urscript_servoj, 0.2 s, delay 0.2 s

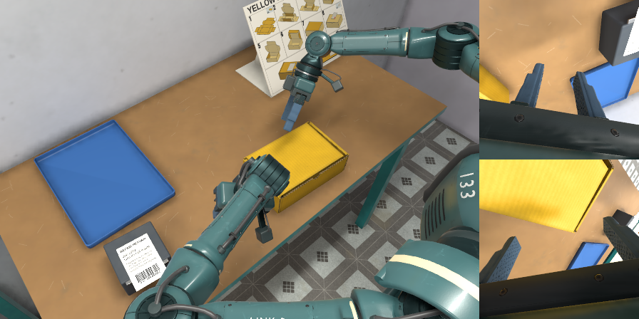R joints 81 30 -96 61 126 -69 -18, 559 -106 150, -13 59 -80, -59 60 54, 110. L joints 81 49 -96 122 54 -85 41, 447 200 156, 38 15 -91, 52 79 34, 40. Torso joints 490. Base. Camera 108 467 879, 47 -42 -78, -67 -74 -1
servoj([1.4181, 0.5177, -1.6684, 1.0592, 2.1974, -1.1969, -0.3213]) # right
rq_move(0) # right
servoj([1.4140, 0.8554, -1.6702, 2.1233, 0.9459, -1.4837, 0.7101]) # left
rq_move(162) # left
set_torso([0.490])
set_base([0.000, 0.000, 0.0000])

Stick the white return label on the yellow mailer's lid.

servoj([1.4249, 0.5307, -1.6615, 1.0643, 2.1985, -1.2138, -0.3223]) # right
servoj([1.3846, 1.2189, -1.8635, 2.3435, 0.4213, -1.2291, 0.4112]) # left
set_torso([0.491])
set_base([0.000, 0.000, 0.0001])
